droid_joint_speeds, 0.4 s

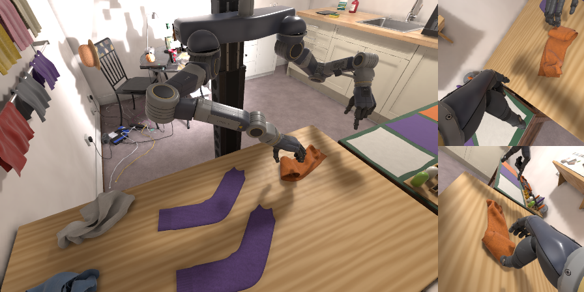R joints 44 88 -110 105 94 -25 -18, 438 -28 864, 8 15 -99, 32 93 17, 61, tips 15 9 124, 21 84 125, 4 85 125, -13 85 122, -28 88 110. L joints 85 57 -68 110 75 -83 -18, 424 319 924, 0 0 -100, -85 52 0, 70, tips 15 12 123, 15 -103 125, 6 -43 74, -10 -40 66, -22 -39 60. Torso joints 528. Base. Camera 836 -507 1449, -67 31 -67, 44 90 -3

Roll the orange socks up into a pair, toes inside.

[0.53, -0.56, -0.09, 0.09, 0.08, 0.35, -0.60, 0.37, 0.000, 0.000, 0.000, 0.000, 0.000, 0.000, 0.000, 0.000, 0.000, 0.000, 0.000, 0.000, 0.000, 0.000, 0.000, 0.00, 0.00, 0.00, 0.00, 0.00, 0.00, 0.00, 0.27, 0.000, 0.000, 0.000, 0.000, 0.000, 0.000, 0.000, 0.000, 0.000, 0.000, 0.000, 0.000, 0.000, 0.000, 0.000, 0.000, 0.000, 0.000, 0.000]
